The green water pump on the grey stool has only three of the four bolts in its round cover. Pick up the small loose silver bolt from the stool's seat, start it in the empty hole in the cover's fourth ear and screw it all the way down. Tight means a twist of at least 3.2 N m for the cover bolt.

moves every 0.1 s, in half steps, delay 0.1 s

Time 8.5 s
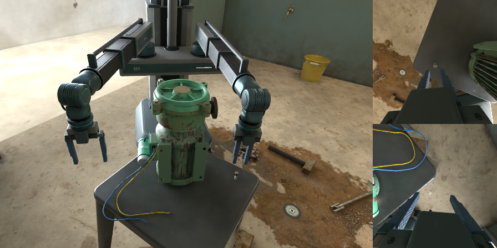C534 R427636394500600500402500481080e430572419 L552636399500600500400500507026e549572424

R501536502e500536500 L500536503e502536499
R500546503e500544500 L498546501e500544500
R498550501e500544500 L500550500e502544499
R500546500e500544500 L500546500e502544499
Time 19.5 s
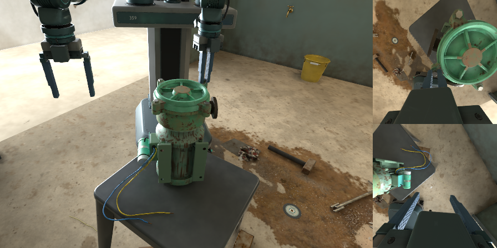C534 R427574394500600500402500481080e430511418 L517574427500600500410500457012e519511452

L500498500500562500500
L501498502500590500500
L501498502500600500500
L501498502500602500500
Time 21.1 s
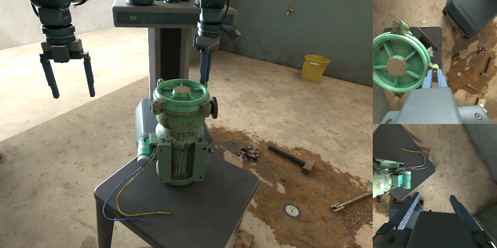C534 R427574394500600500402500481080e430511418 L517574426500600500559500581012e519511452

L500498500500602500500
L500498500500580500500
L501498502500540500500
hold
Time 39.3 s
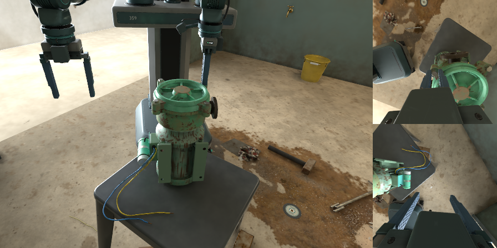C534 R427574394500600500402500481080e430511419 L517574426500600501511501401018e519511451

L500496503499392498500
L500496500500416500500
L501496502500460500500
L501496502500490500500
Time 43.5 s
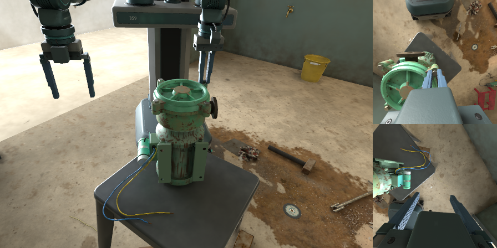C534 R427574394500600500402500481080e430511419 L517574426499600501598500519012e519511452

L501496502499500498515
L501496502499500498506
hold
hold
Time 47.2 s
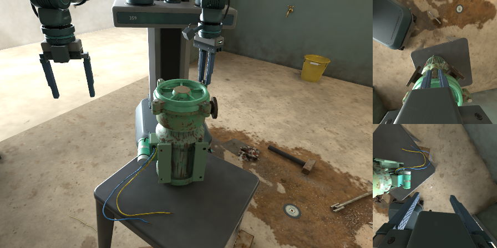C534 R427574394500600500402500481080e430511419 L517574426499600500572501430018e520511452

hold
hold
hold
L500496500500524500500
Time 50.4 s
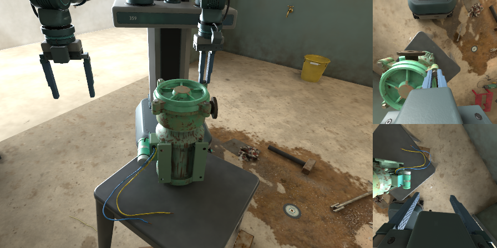C534 R427574394500600500402500481080e430511419 L517574426500600500598500520012e519511452

hold
L501496502498500501514
L501496502498500501506
hold
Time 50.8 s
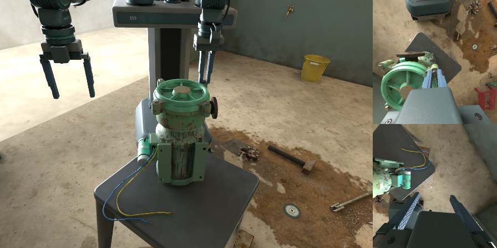C534 R427574394500600500402500481080e430511419 L517574426499600500598501518012e520511452

hold
hold
L498498501
L498498501500492500500
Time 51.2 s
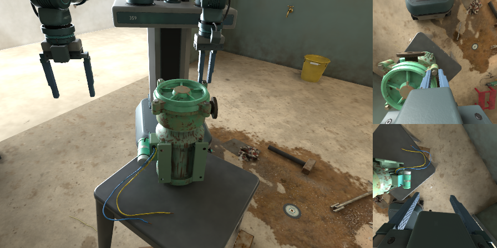C534 R427574394500600500402500481080e430511419 L517574426499600500598501518018e520511452

L500498503500454500500
L501498502502414499500
L501496502502394499500
L498496501499392498500
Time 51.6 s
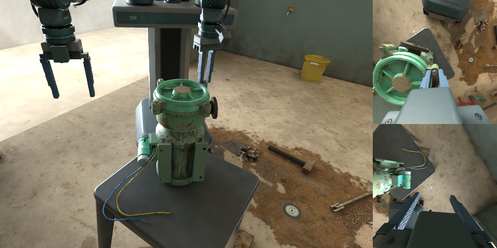C534 R427574394500600500402500481080e430511419 L517574426499600500581500558018e520511452

L500496503499392498500
L501496502500392500500
R501496502 L501496502500392500500
L501496502500392500500
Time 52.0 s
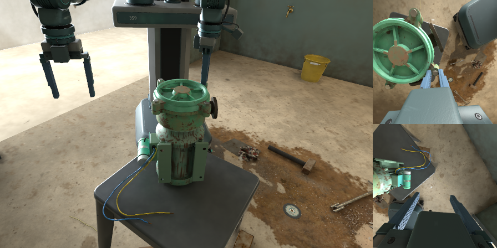C534 R427574394500600500402500481080e430511419 L517574426500600500513500599018e519511452

L500496503500392500500
L501496502500390500500
L501496502500390500500
L501496502500392500500
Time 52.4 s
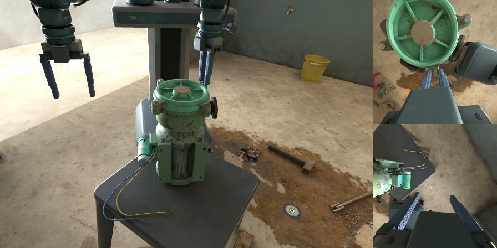C534 R427574394500600500402500481080e430511419 L517574426500600500436500577018e519511452

L498496501500392500500
L498496501502392499500
L501496502500392500500
L501496502500392500500
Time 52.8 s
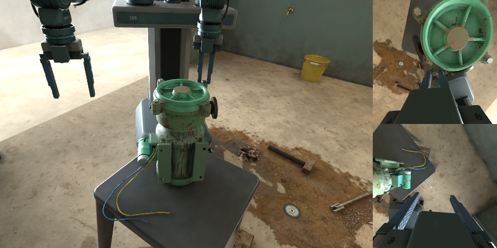C534 R427574394500600500402500481080e430511419 L517574426500600500400500506018e519511452

L501496502500392500500
L501496502500392500500
L500496503500392500500
L500496503500390500500
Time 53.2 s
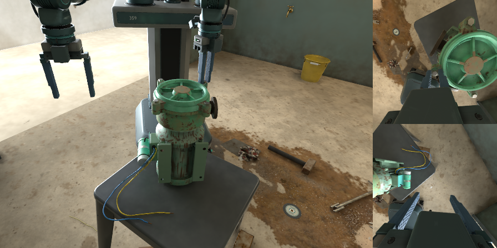C534 R427574394500600500402500481080e430511419 L517574426500600500427500431018e519511452

L500496500500390500500
L501496502500392500500
L501496502500392500500
L501496502500392500500
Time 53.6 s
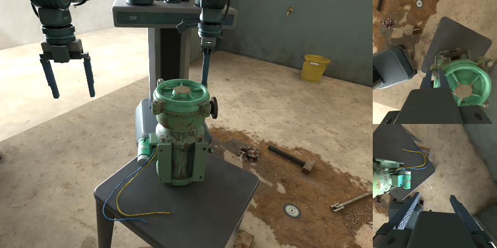C534 R427574394500600500402500481080e430511419 L517574426500600500501500400018e519511452

L501496502500392500500
L500496503500400500500
L498496501500436500500
hold
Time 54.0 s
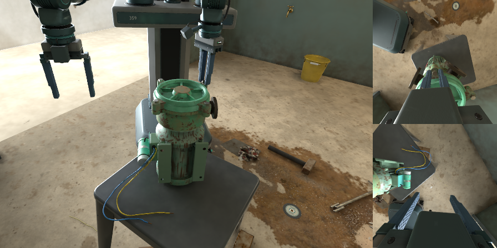C534 R427574394500600500402500481080e430511419 L517574426499600500569501427018e520511452

hold
L501496502499500498482
hold
hold
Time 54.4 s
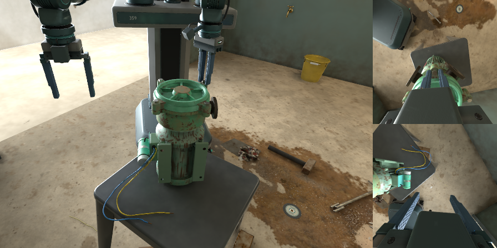C534 R427574394500600500402500481080e430511419 L517574426500600500572500431018e519511452

hold
hold
hold
L501496502500508500500
L501496502500546500500
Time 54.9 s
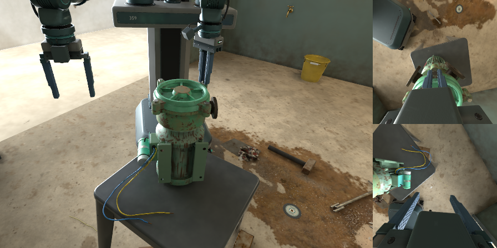C534 R427574394500600500402500481080e430511419 L517574426500600500572500430012e519511452

L501496502500586500500
L501496502500604500500
L501496502500608500500
L501496502498608501500
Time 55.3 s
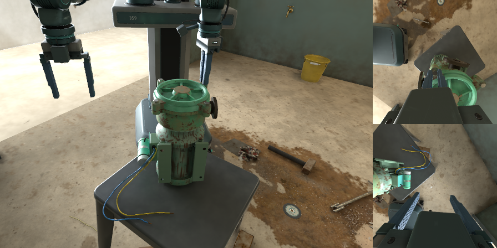C534 R427574394500600500402500481080e430511419 L517574426500600500526500404012e519511452

L501496502500608503500
L501496502500610500500
L501496502500610500500
L501496502500608500500
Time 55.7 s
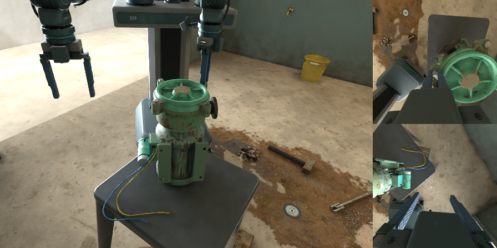C534 R427574394500600500402500481080e430511419 L517574426500600500448500415012e519511452

L501496502498608501500
L500496500498610501500
L500496500500610500500
L500496500498608501500
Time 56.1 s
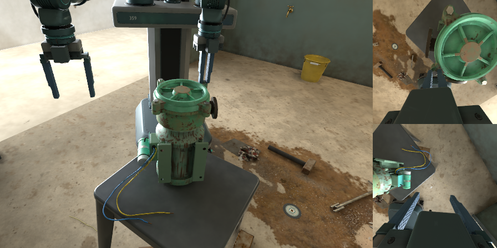C534 R427574394500600500402500481080e430511419 L517574427499600500402500480012e519511452

L500496500498608501500
L500496500498608501500
L500496500498610501500
L500496500498610501500
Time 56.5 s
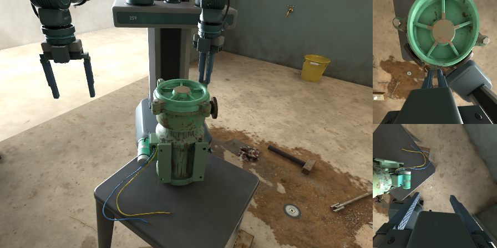C534 R427574394500600500402500481080e430511419 L517574427500600501418499558012e519511452

L500496500498608501500
L500496500498608501500
L498496501498608501500
L498496501498610501500
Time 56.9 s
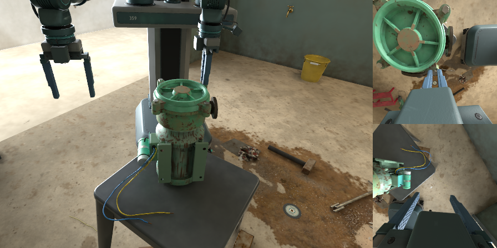C534 R427574394500600500402500481080e430511419 L517574426500600501487499599012e519511452

L498496501498610501500
L498496501498608501500
L498496501498608501500
L500496503500610503500
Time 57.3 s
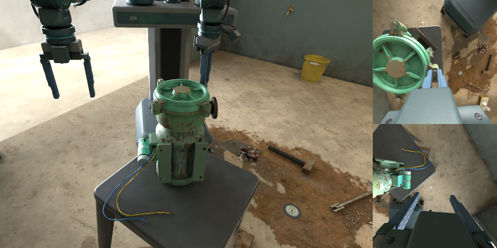C534 R427574394500600500402500481080e430511419 L517574426500600500563500578012e519511452

L500496503500602503500
L500496503500562500500
L500496503500522500500
hold
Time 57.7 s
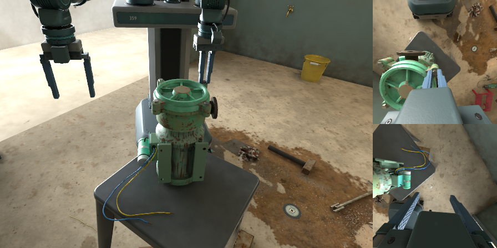C534 R427574394500600500402500481080e430511419 L517574426500600500598500521012e519511452

hold
L500496503500500500515
L500496503500500500506
hold
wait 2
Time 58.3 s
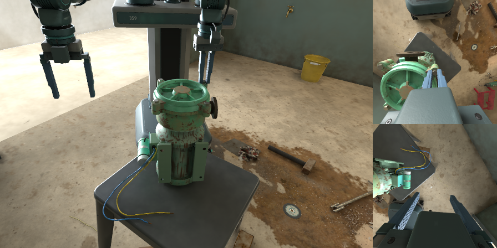C534 R427574394500600500402500481080e430511419 L517574426500600500598500519013e519511452

hold
L502498499500494500500
L501498502500456500500
L501496502500414500500
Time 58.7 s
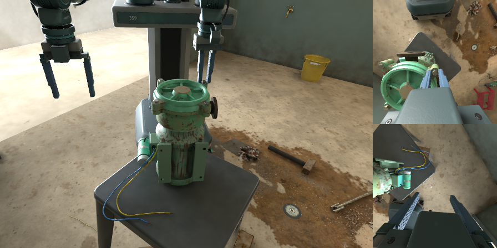C534 R427574394500600500402500481080e430511419 L517574426500600500598500521018e519511452

L501496502500394500500
L501496502500392500500
L500496503499392498500
L500496503499392498500
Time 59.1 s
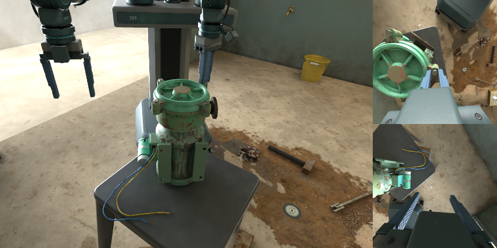C534 R427574394500600500402500481080e430511419 L517574426499600500559500580018e520511452

L498496501500392500500
L501496502500392500500
L501496502500392500500
L501496502500392500500
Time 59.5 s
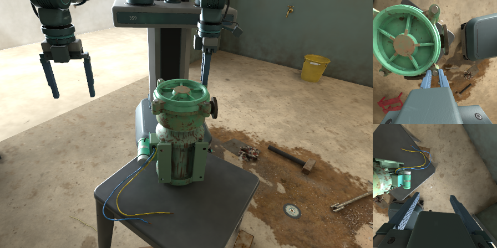C534 R427574394500600500402500481080e430511419 L517574426500600500482500598018e519511452

L501496502500390500500
L501496502500390500500
L500496503500392500500
L498496501500392500500
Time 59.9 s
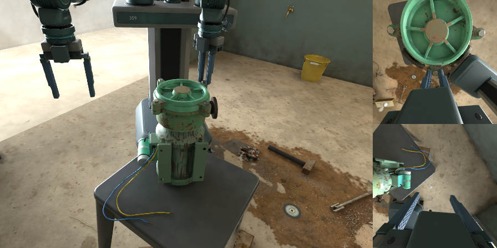C534 R427574394500600500402500481080e430511419 L517574426500600500416500554018e519511452

L500496500500392500500
L501496502501392502500
L501496502501392502500
L501496502500392500500
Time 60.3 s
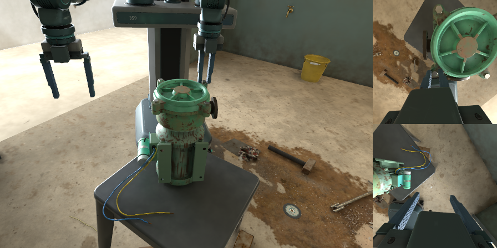C534 R427574394500600500402500481080e430511419 L517574426499600500403499475018e520511452

L500496503502392499500
L500496503502392499500
L500496500500392500500
L501496502500390500500
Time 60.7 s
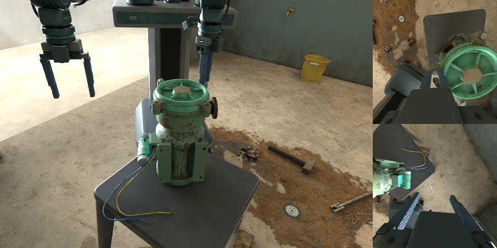C534 R427574394500600500402500481080e430511419 L517574426500600501452500413018e519511452

L501496502499390498500
L501496502499392498500
L500496503500392500500
L501496502500400500500
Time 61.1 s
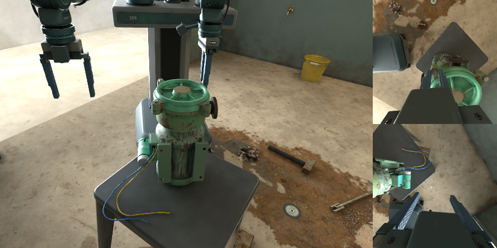C534 R427574394500600500402500481080e430511419 L517574426500600500531500405018e519511452

L500496500500438500500
L498496501500478500500
L500496503500496500500
L501496502500500500482
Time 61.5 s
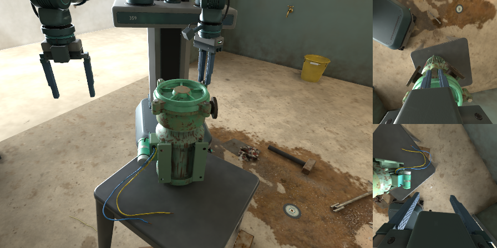C534 R427574394500600500402500481080e430511419 L517574426500600500572500430018e519511452

L501496502
hold
hold
hold
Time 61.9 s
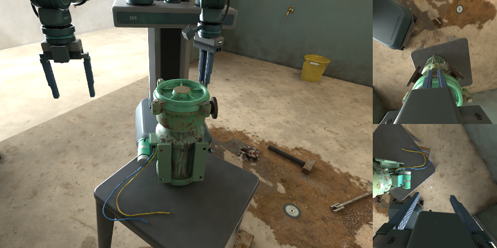C534 R427574394500600500402500481080e430511419 L517574426500600500572501430012e519511452

hold
L501496502500506500500
L501496502498544501500
L501496502498586501500
L501496502500606500500
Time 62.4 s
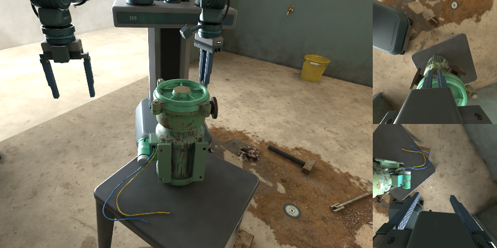C534 R427574394500600500402500481080e430511419 L517574426499600500554500416012e519511452

L501496502500610500500
L501496502498610501500
L501496502498608501500
L501496502500608500500
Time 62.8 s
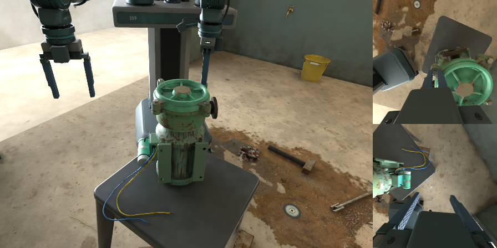C534 R427574394500600500402500481080e430511419 L517574426499600500475500403012e519511452

L501496502500608500500
L501496502498610501500
L501496502498610501500
L500496500498608501500
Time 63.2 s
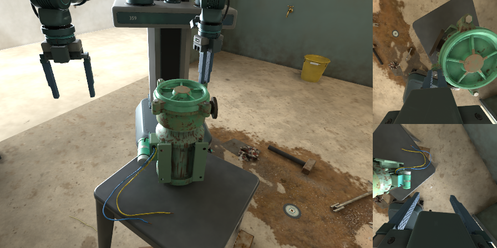C534 R427574394500600500402500481080e430511419 L517574427499600500412500452012e519511452

L500496500498608501500
L500496500498610501500
L500496500498610501500
L500496500498608501500
